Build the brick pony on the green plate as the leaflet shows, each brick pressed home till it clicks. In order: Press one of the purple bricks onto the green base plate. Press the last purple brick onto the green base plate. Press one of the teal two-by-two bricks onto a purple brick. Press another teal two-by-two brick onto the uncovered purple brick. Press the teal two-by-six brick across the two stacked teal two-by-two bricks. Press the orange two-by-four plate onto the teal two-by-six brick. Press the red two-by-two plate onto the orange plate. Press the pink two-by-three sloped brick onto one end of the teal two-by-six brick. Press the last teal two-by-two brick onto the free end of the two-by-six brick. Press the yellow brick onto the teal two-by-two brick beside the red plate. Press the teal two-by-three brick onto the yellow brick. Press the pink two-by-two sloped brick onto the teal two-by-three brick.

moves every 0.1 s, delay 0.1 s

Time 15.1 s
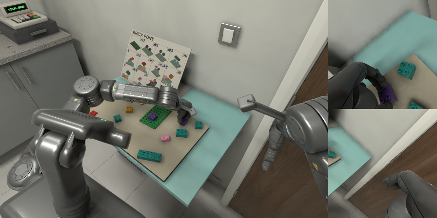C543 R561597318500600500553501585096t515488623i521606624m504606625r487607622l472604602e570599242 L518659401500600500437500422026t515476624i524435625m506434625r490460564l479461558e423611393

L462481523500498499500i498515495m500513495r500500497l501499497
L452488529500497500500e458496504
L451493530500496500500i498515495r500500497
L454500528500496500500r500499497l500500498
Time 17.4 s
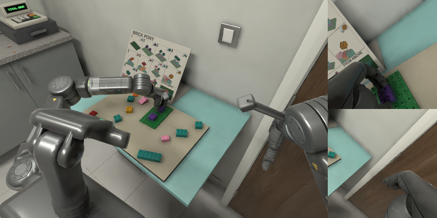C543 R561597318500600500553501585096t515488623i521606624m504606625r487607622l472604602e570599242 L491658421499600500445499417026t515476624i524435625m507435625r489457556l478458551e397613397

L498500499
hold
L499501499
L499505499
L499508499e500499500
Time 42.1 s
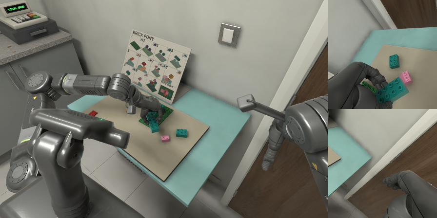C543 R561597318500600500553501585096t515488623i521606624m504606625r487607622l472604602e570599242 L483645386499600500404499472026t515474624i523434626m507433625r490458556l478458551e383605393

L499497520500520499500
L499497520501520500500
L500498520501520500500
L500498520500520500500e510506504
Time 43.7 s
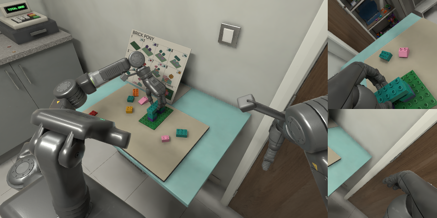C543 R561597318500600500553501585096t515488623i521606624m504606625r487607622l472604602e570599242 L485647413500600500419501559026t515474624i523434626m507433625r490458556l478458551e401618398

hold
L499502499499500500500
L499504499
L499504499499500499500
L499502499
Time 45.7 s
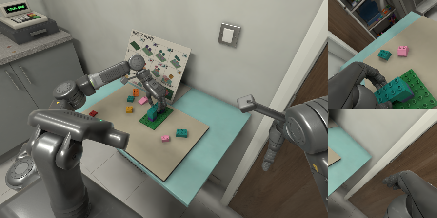C543 R561597318500600500553500585096t515488623i521606624m504606625r487607622l472604602e570599242 L486651413502600499419502559025t515475624i523434626m507434625r490458556l478458551e400620398

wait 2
L498505500t501486497i499507498m499506498
L498500500t500499500i500501500m500501500
L499499500t500501500i500499500m500499500
L498498500t500502500i500499500m500499500
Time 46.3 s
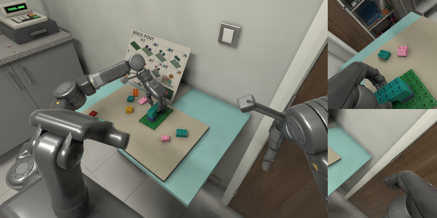C543 R561597318500600499553501585096t515488623i521606624m504606625r487607622l472604602e570599242 L486650413501600499419502559027t515475624i523433626m506433625r490458556l478458551e400620398

L498489499t500502500i500498500m500498500
L497479501500499500500t500502500i500498500m500498500
L493473508500495500500t500507500i500492500m500492500r500501504l500501503
L487474516500491500500t500505500m500493500
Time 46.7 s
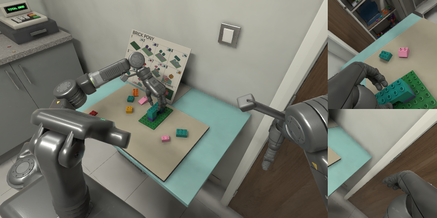C543 R561596318500600499553501585096t515488623i521606624m504606625r487607622l472604602e570599242 L485647413501600499419502558032t515478624i523431626m507431625r490458556l478458551e401618397

L484484519500490500500r500501507l501502506e492490498
L485495517500493500500l500501504
L491501510500496500500r500501504l500500503
L496500503r500500502l500500502
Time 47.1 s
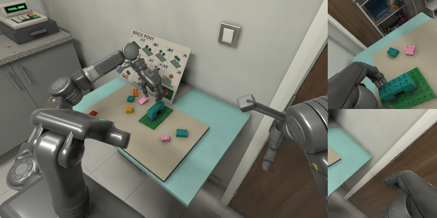C543 R561596318500600500553500585096t515488623i521606624m504606625r487607622l472604602e570599242 L481640420501600499413502549044t515483624i523424626m507424625r490459563l478460556e398614397

Lr500500502
hold
Ll501500501
Lt500501500i500499500m500501500
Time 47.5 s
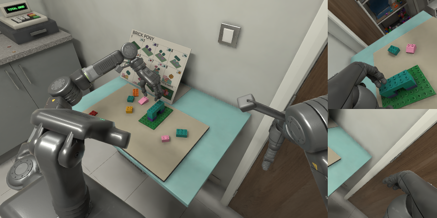C543 R561596318500600500553500585096t515488623i521606624m504606625r487607622l472604602e570599242 L480640421501600499412502547044t515483624i523424626m507424625r490460565l478460558e398614397

Lt500507501i498491501m499509497
Lt500517501i495481500m498525480
Lt501524499i495478499m499531460
Lt501522498i494480497m501520460
Lm501508474l500501501
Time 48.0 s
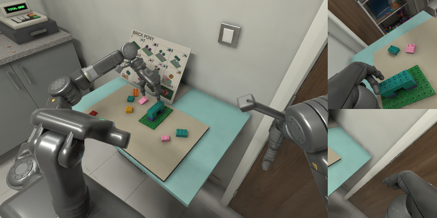C543 R561596318500600500553501585096t515488623i521606624m504606625r487607622l472604602e570599242 L480640421501600499412502547056t515498625i519406626m505449604r490460566l479460559e398614397

Lm501501488
Lm500501494
Lm500500496
L497500503t500491501i500505501
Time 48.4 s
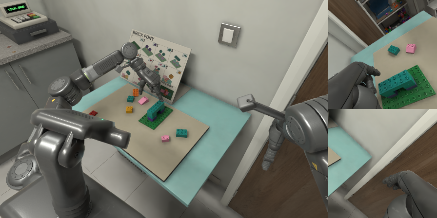C543 R561596318500600500553501585096t515488623i521606624m504606625r487607622l472604602e570599242 L480640421501600499412502547071t515512623i515394624m506457576r490460566l479461560e398614397

L493502508500499500500t500485501i500511502
L489503513500498500500t500485499i500511501
L486504516500496500500t499489494i499512496
L484504518500494500500t500489487i500512490
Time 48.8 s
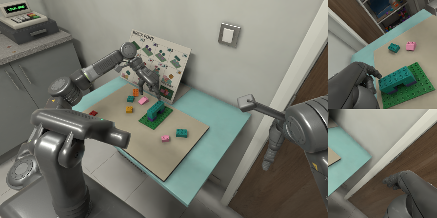C543 R561597318500600500553501585096t515488623i521606624m504606625r487607622l472604602e570599242 L478641424501600499411501546052t516498624i516404625m506457574r490460566l479461560e397615397

L482505521500492500500t500490485i500513484
L481505523501491499500t501490488i501511486
L481505524501490499500t501489493i501510492
L481505523501490500500t501490498i501510498e493500499
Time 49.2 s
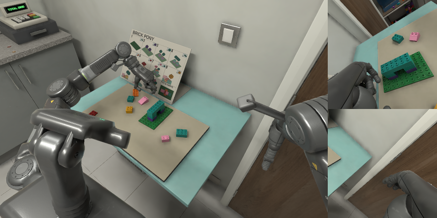C543 R561597318500600500553501585096t515488623i521606624m504606625r487607622l472604602e570599242 L472644433501600499407502537030t516485609i516422610m506457574r490460566l479461560e395616397

L482506522500489500500t501495499i501505500e494499499
L483506521500489500500t500499500i500505500
L483506520500488500500i500503500
L484507519500488500500
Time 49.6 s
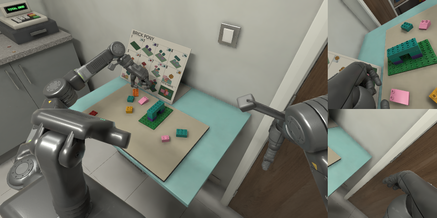C543 R561596318500600500553500585096t515488623i521606624m504606625r487607622l472604602e570599242 L466646443502600499403502523017t517476606i517430608m506457574r490460566l479461560e392617397

L485508519501489500500t500497500
L485509519501489500500t500498499i500503499
L485511518501489500500t501494498i501507497m500500498r500500498l500499498
L486513516500489500500t501500500i500501500m500499500r500500501l500499500
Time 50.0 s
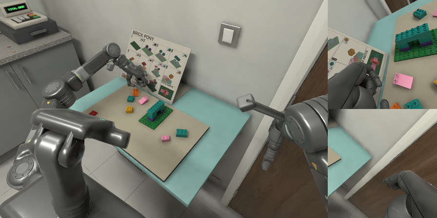C543 R561596318500600500553501585096t515488623i521606624m504606625r487607622l472604602e570599242 L460650452502600500400502507015t517475606i517433608m506457574r490460566l479461560e390618397

L488515514500490500500t501500501i500498501m500500501r500500501
L490517511500492500500t500501501l500500501
L493519508501494500500
L495519505501496500500
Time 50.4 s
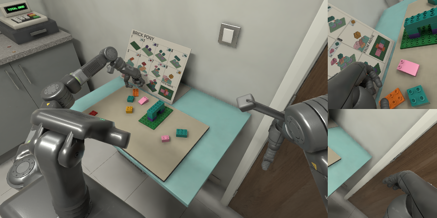C543 R561596318500600500553501585096t515488623i521606624m504606625r487607622l472604602e570599242 L455656458502600500400502493013t518473606i518434608m506457574r490460566l479460560e388621397

L497516502
L498512501500499500500e500502500
L499509500
L499506499
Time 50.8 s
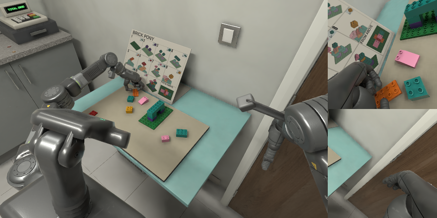C543 R561596318500600499553501585096t515488623i521606624m504606625r487607622l472604602e570599242 L454663460502600500401502489013t517473606i518433608m506457575r490460566l478461560e386624397

L500503499
hold
hold
hold
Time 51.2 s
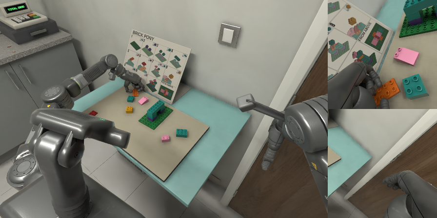C543 R561597318500600499553501585096t515488623i521606624m504606625r487607622l472604602e570599242 L454665460502600500401502489013t517473606i518433608m506457575r490460566l478461560e386624397

hold
hold
hold
L500499498
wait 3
L501500499t500495500i500505500
L501501499
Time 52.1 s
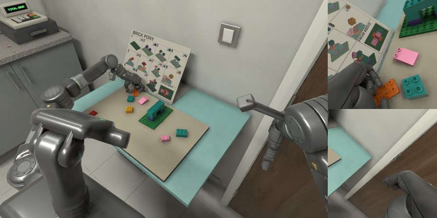C543 R561596318500600499553501585096t515488623i521606624m504606625r487607622l472604602e570599242 L454665460502600500401502489013t517473606i518433608m506457575r490460566l478461560e386624397

L501501499i500505500
Lt501500500i500505500
Lt501499499i501503499m500500499r500500499
L500499499t501495497i501506497m500500497r500500497l501500498
L500490498t501491496i502507496
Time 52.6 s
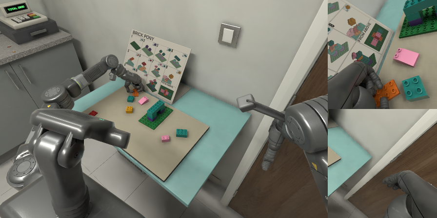C543 R561597318500600500553501585096t515488623i521606624m504606625r487607622l472604602e570599242 L455666460502600500401502489008t517471607i518438608m506457574r490460566l478461560e386625397

L503478495500498500500t500494497m500500497r500500497l501500497
L510466485500492500500t500492497i501509496m500500497r500500497
L518463474500486500500t500493497i501508497m500500497l500500498
L523467466501483500500t500496498i500505498m500500497r500500497l500500498
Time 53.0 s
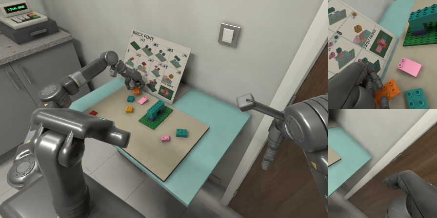C543 R561596318500600499553501585096t515488623i521606624m504606625r487607622l472604602e570599242 L457657456502600500402502482007t517470607i518438608m506457570r491460562l479461556e384622396

L525474463500481500500t500495497i501506497m500500497l500500498e485481493
L526481463500480500500t500494497i501507497m500500497r500500497l500499498e489481493
L527485463499480499500t501493496i502508496m500500497l500499498e497482496
L527488463499480499500t501492496i502509496m500500497r499499498l500499498
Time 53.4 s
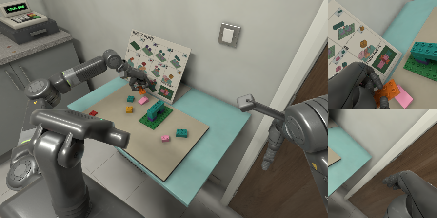C543 R561597318500600499553501585096t515488623i521606624m504606625r487607622l472604602e570599242 L467647441501600502410502457007t517470607i518438608m506457566r491460559l479460554e377614394

L527490462499480500500t501491496i502510495m500499498l500499498
L527492462500480500500t500491495r500499499
L526494462500480500500m500499499r500499499
L525497464500481500500m500499499l500499499
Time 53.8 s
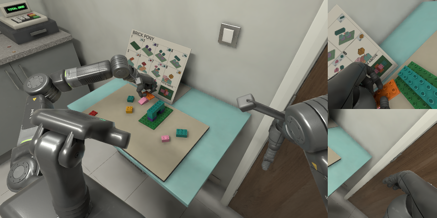C543 R561596318500600499553501585096t515488623i521606624m504606625r487607622l472604602e570599242 L477644426501600502425502434007t518470607i518438608m506456563r490459557l478459552e380608393

L522500468500483500500e526485502
L515506478499488500500r500499499e519489501
L508509488499493499500
L502507495
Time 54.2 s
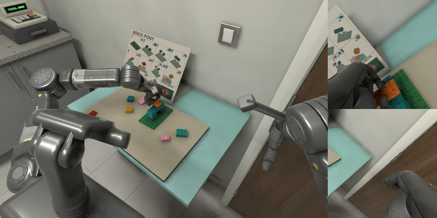C543 R561597318500600500553500585096t515488623i521606624m504606625r487607622l472604602e570599242 L484645414501600502440502420008t518469607i518438609m506455563r490458556l478458551e388602393

L500504498
L499500500500500500500
hold
hold
hold
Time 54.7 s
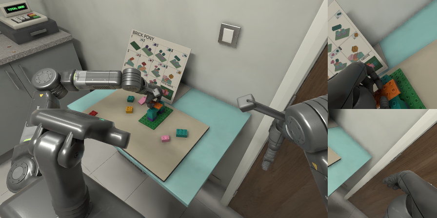C543 R561597318500600500553501585096t515488623i521606624m504606625r487607622l472604602e570599242 L485647414501600501441502419008t518469607i518438609m506455563r490458556l478458551e390602393

hold
hold
L498499500
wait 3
L500501499500501500500
L500503500500502500500
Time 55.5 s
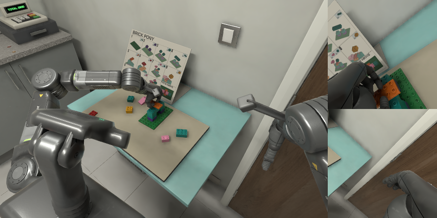C543 R561597318500600500553501585096t515488623i521606624m504606625r487607622l472604602e570599242 L484647414501600501441502420008t518469607i518438609m506455563r490458556l478458551e389602393

L500503500
L499502500
L500501499
hold
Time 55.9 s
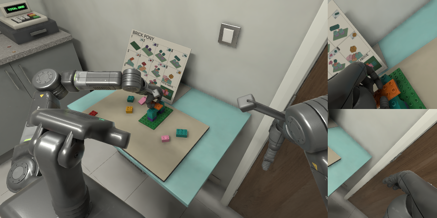C543 R561597318500600500553501585096t515488623i521606624m504606625r487607622l472604602e570599242 L485648414501600501439502421008t518469607i518438609m506455563r490458556l478458551e389603394

hold
L499499501
L498499500
L498499499
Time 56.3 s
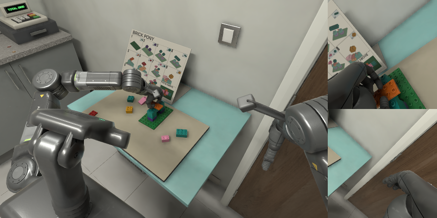C543 R561597318500600500553501585096t515488623i521606624m504606625r487607622l472604602e570599242 L485649414501600501439502421008t518469607i518438609m506455563r490458556l478458551e390603394

L498500498
L499502499
L499505500
L499508500
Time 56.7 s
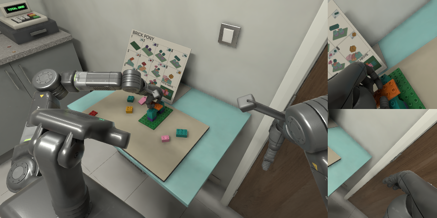C543 R561596318500600500553500585096t515488623i521606624m504606625r487607622l472604602e570599242 L485649414501600502439502421008t517469607i518438608m506455563r490458556l478458551e389603394

L499512500500500500500
L499514500
hold
L499511500
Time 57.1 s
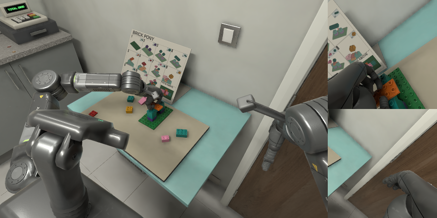C543 R561596318500600500553500585096t515488623i521606624m504606625r487607622l472604602e570599242 L485650414502600502439503421008t517469606i518438608m506455563r490458556l478458551e389604394

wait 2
L500505500t501495498i501506498
L500499500t500500501i500501500
L500498500t500501500i500499500
L499497500t500502500i500498500
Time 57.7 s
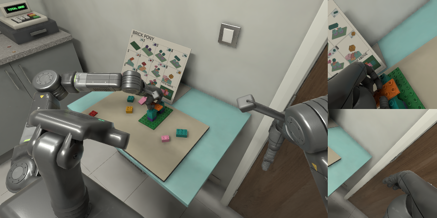C543 R561597318500600499553501585096t515488623i521606624m504606625r487607622l472604602e570599242 L485650414501600502439502421008t517469606i518438608m506455563r490458556l478458551e389605394

L496490499t500503501i500497500
L490482499t500503500i500496500m500500501
L473483499500499500500m500501505r500502503l500500503
L456490499500498500500m500502507r500502506l501502505e461501489
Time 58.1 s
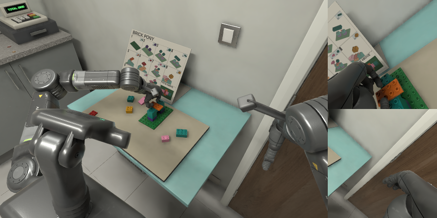C543 R561596318500600500553501585096t515488623i521606624m504606625r487607622l472604602e570599242 L483646414501600502439502421013t517473606i518434607m506455563r490458556l478458551e388603394

L445496499m500502508r500501505l501503506e451506485
L443500499500498500500m500500506r500500503l500501503e450510482
L444502499m500499504r500500502l500500502
L444504499500498500500r500500502l500500502
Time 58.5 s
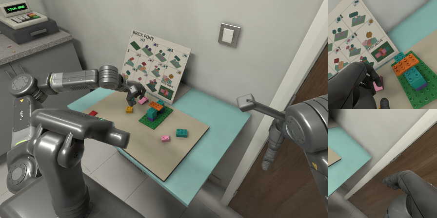C543 R561596318500600500553500585096t515488623i521606624m504606625r487607622l472604602e570599242 L461644415502600502442503419013t517473606i518433607m506457572r490459562l478460557e370605389

L444504499r500500502
L444505499499498501500m500500501r500500502
L445506499499498501500r500500502l500500501
L445508499r500500502
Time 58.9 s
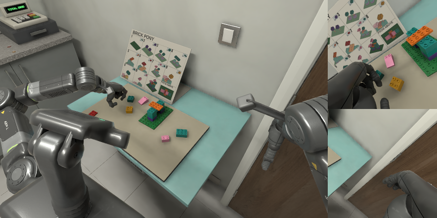C543 R561596318500600500553500585096t515488623i521606624m504606625r487607622l472604602e570599242 L439647416501600502444502417013t517473606i518433607m506456574r490460564l478460559e350614380

L446511499500498500500
L447513499l501501501
L448516499500498501500
L452520499i499500500
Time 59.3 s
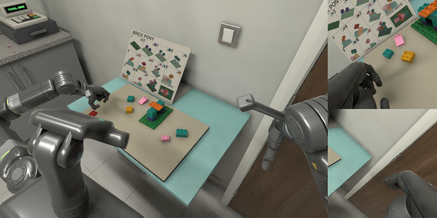C543 R561596318500600500553501585096t515488623i521606624m504606625r487607622l472604602e570599242 L417652418502600502446502416013t517473606i518433607m506456574r490460566l479461560e335624366

L465525499500499500500
L479527499500499500500e490514477
L490524499e496510487
L497517499
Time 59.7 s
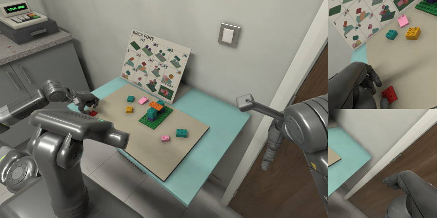C543 R561596318500600499553501585096t515488623i521606624m504606625r487607622l472604602e570599242 L404662418501600502447502415013t517473606i517433607m506456574r490460566l479461560e328631354

L501508499
hold
hold
hold
L500499500
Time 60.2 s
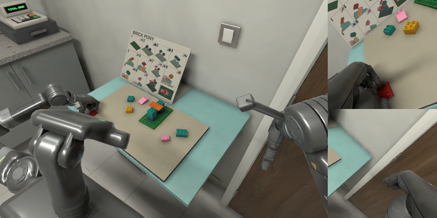C543 R561596318500600500553500585096t515488623i521606624m504606625r487607622l472604602e570599242 L404665418501600502447502415013t517473606i517433607m506456574r490460566l479461560e327632353

Lt500497500i500502500
L500500500t500495500i501505500
L501502500
L501502500i501505500
Li500502500
